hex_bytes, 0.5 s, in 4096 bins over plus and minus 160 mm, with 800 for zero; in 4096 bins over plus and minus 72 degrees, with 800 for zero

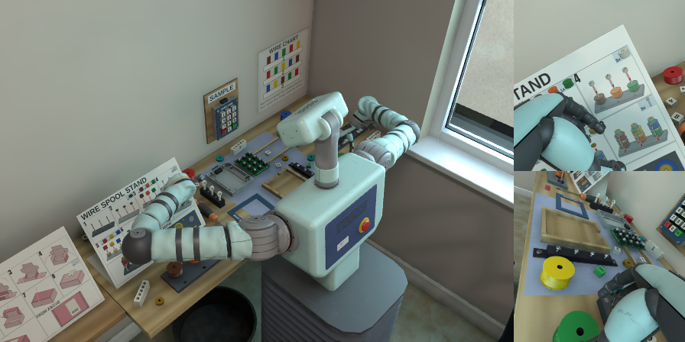R 349 1381 1656, 1 95 -30, -100 -1 -9, 43, tips 13 1 105, 13 77 105, 5 37 62. L -268 1265 1255, 17 95 25, 82 0 -57, 24, tips 12 -14 105, 13 -65 106, 5 -36 62. Base. Camera 1441, 0 67 74, 100 0 0

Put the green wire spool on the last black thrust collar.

7BE7CE88F7FB806806795800800800800800800800800800800800800800800800B37800800800800800800800800800800800800
